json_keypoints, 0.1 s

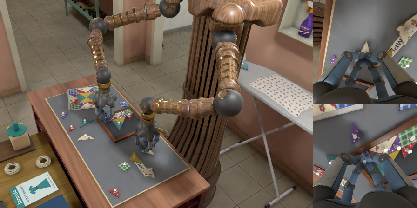R 597 -61 927, 0 0 -100, -30 95 0, 17, tips 0 -18 178, 18 0 179, 0 18 179, -18 0 179. L 506 263 919, 0 0 -100, 27 96 0, 5, tips 0 12 179, 13 0 178, 0 -13 179, -12 0 179. Base. Camera 1103 1229 2078, -44 -66 -61, -86 51 6
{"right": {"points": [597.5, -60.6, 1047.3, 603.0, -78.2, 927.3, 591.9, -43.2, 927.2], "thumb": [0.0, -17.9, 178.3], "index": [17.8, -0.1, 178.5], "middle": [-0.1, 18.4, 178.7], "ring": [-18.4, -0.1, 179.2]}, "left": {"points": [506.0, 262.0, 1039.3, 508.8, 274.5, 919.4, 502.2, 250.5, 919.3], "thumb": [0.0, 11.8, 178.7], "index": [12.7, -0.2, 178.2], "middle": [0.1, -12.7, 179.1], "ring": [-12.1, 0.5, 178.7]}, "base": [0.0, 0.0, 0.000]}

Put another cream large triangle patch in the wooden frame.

{"right": {"points": [598.7, -61.2, 1066.7, 604.1, -78.7, 946.7, 593.2, -44.0, 946.7], "thumb": [0.0, -18.2, 178.6], "index": [18.1, -0.1, 178.8], "middle": [-0.1, 18.2, 179.4], "ring": [-18.2, -0.1, 178.3]}, "left": {"points": [505.8, 260.4, 1059.2, 507.9, 270.5, 939.2, 502.6, 251.2, 939.1], "thumb": [0.0, 0.5, 172.4], "index": [-2.2, -0.1, 169.2], "middle": [0.0, 4.4, 169.0], "ring": [4.0, 0.0, 169.4]}}
